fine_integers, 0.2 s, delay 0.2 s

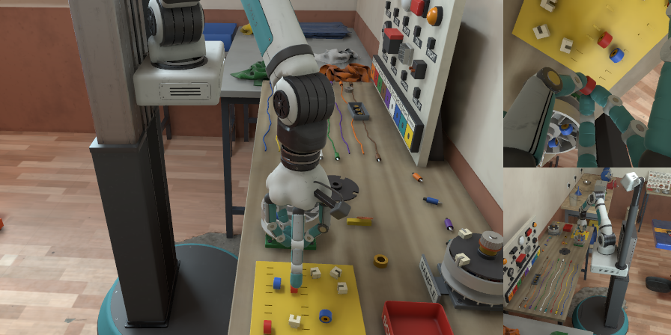R 314 -518 87, 0 -1 -100, -92 39 0, 10, tips 0 -14 147, 103 -33 138, 7 10 147, -8 11 147, -103 -33 137. Base. Camera 235 -1089 565, 1 86 -51, 100 -1 0
31398,-51839,8665,17393,-26103,60,1049,0,-1420,14661,10255,-3314,13751,692,954,14683,-821,1104,14708,-10279,-3328,13739,0,0,0

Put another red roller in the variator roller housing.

31435,-44681,11599,19726,-24415,56,0,0,-968,14471,10184,-3291,13809,513,687,14544,-610,806,14526,-10238,-3294,13780,-4,4,0
